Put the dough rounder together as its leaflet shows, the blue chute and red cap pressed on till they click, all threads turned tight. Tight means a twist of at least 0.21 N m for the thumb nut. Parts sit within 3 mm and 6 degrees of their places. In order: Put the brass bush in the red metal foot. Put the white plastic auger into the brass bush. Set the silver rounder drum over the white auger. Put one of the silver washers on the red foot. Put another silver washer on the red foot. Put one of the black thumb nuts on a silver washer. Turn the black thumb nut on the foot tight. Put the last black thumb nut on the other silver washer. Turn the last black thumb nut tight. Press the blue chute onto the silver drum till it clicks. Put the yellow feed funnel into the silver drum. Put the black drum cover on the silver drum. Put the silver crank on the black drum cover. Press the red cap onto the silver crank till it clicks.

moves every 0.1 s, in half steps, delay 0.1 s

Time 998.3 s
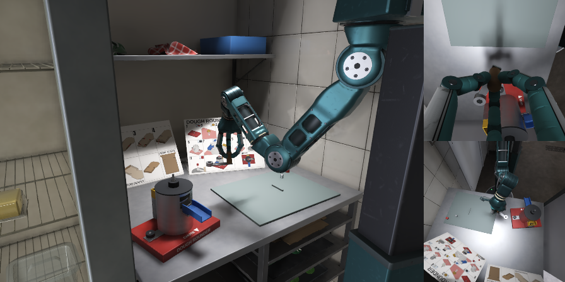C516 R508588509500600500512500401015t500485652i513508652m485508652e547573459

R408442416498454499500
R408446416497454501500
R410456417499456502500
R419470422499460502500
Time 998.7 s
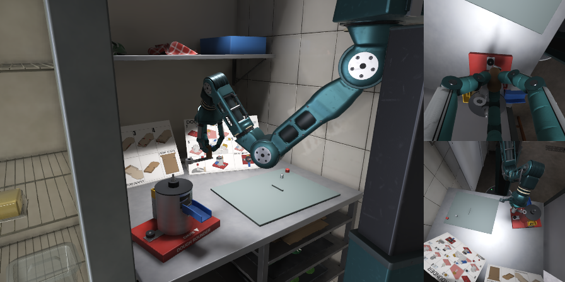C516 R491577494501600500541500409015t500485652i513508652m485508652e537568455

R445500448499472502500m532480475
R473526474499486502500m532480475
R492526493m532480475
Ri470484477m532480475
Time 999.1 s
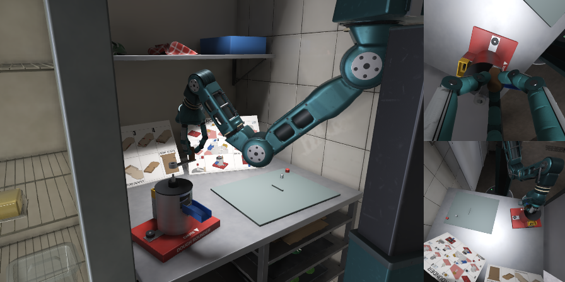C516 R478577481500600500560500420015t500485652i513508652m485508652e532566450

Rm532480475
Rm532480475
R501500498i470484477m532480475
R503510499497498501500i470484477m532480475
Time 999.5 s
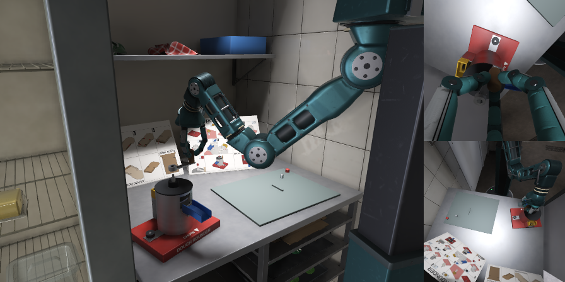C516 R478578482500600500559500420015t500485652i513508652m485508652e532566450

R503520499496498502500t499525485m531480475
R502524501t499525485m531480475
R502522501t499525485m531480475
R502516501t499525485m531480475
